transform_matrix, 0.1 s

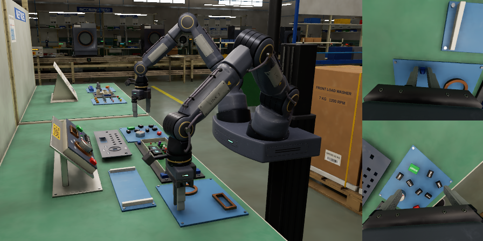R 446 -404 919, 0 0 -100, -70 -71 0, 110. L 522 429 845, -1 0 -100, -2 -100 0, 23. Base. Camera 795 1245 1302, -31 -92 -24, -95 32 1
right matrix: 0.711 -0.703 0.005 0.446 -0.703 -0.711 0.002 -0.404 0.002 -0.005 -1.000 0.919; gripper: 0.110
left matrix: 1.000 -0.018 -0.007 0.522 -0.018 -1.000 0.003 0.429 -0.007 -0.003 -1.000 0.845; gripper: 0.023
base: 0.000 0.000 0.000

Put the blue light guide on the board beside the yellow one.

right matrix: 0.711 -0.703 0.005 0.446 -0.703 -0.711 0.003 -0.403 0.001 -0.006 -1.000 0.919
left matrix: 1.000 -0.018 -0.006 0.522 -0.018 -1.000 0.004 0.429 -0.006 -0.004 -1.000 0.845; gripper: 0.009
